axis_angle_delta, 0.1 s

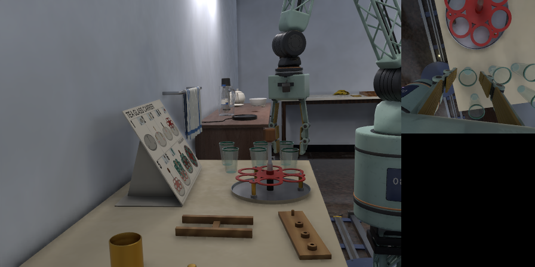R 233 -394 99, 0 0 -100, -26 -97 0, 75. Camera 1535 -396 358, -96 -22 -16, -22 97 -4

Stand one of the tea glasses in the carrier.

gripper: 5.5
